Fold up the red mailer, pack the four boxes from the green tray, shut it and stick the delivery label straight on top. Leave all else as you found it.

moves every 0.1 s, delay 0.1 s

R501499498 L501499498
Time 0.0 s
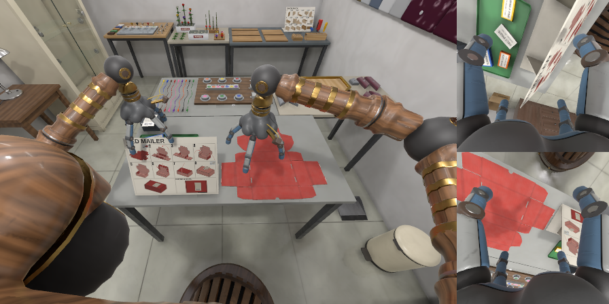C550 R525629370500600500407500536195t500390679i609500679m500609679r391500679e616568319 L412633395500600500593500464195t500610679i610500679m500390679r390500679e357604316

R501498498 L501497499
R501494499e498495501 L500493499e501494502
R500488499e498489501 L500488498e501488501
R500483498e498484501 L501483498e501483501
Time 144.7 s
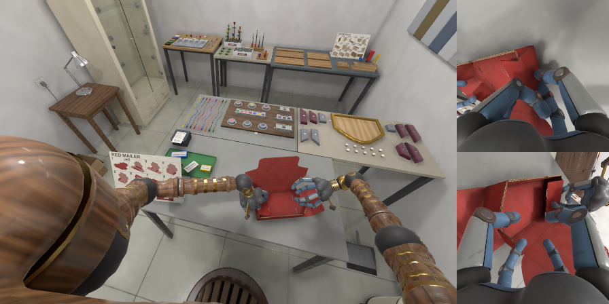C550 R598727367419558499458442570077t500452679i548500678m500548679r463503676e621636283 L538738356532595502420528447050t500518679i474500613m503448677r473500679e417649332

Rr467492506
Rr464493506
Rr462494506
Rr460494506
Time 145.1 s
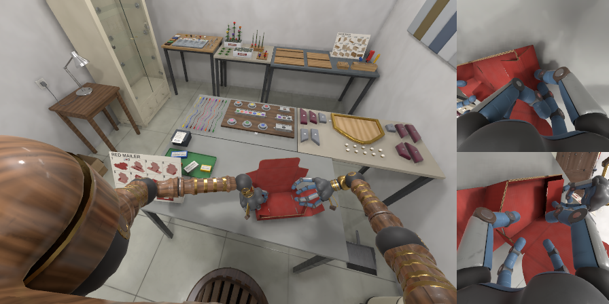C550 R598727368419559500458442570077t500452679i548500678m500548679r458499677e621636282 L538738356532595502420528447050t500518679i474500613m503448677r473501679e417649332

R493506496t500497500r462495504 Lr499499500
Lr497498500
Rr471494502 Lr496496500
Lr496496500
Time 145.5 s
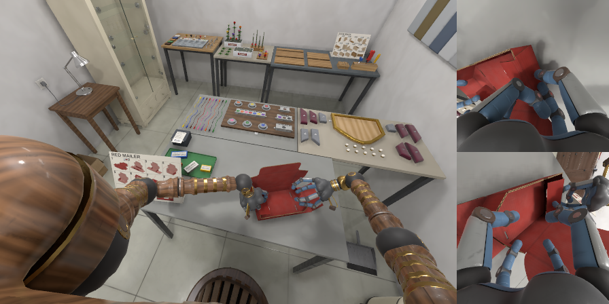C550 R598727367419559501458441569079t500449679i548500678m500548679r448500680e621636281 L538738356532595502420528447050t500518679i474500613m503448677r472501679e416649332

Rt500502499i499500500m500498500r490497501 Lr497495501
R494504497496499501500t500506498i494500498m500494498r505499498 L500500499500498500500r499495501
R493502498492499499500t500507498i491500498m500491498r511499497 L503500497500493500500
R493499498489499497500t500505499 L506500495500490500500
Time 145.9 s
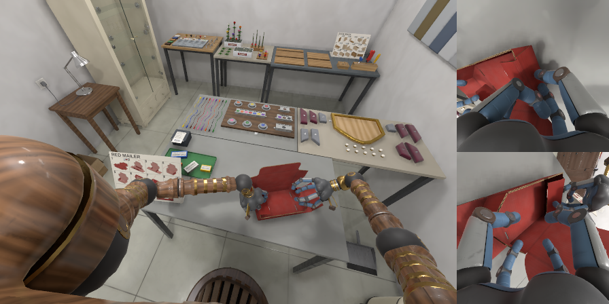C550 R597728367420560498457445572069t500455677i543500677m500543677r455502677e620636282 L539738355532595503423528443050t500518679i474500613m503448677r470499679e416650330

R496498494492502498500t500502500i498500500m500498500 L504500495500495500500r504501499
R499498488497504500500t500495502i508500502m500508502r491498503 L500499498500502500500r507504498
R501499484499506501500r489498504 L498499499500506500500r509506498
R500499489r488498503 Lr507504498
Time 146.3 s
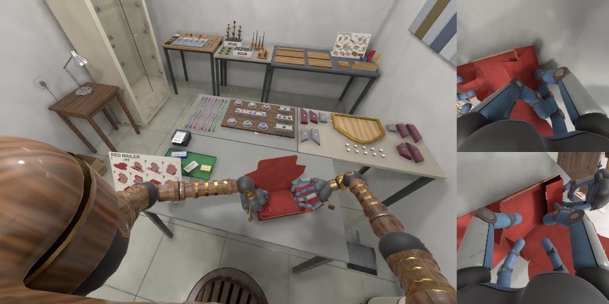C550 R596728363421562498460451578074t500453679i546500678m500546678r453500679e623639274 L539738354532595503423528442050t500518679i474500613m503448677r475502678e417651329

Rr497500500 Lr500499500
Rr501501499 Lr496497501
Rr503501499
R499499494500503500500 L498500501500503500500r493495502
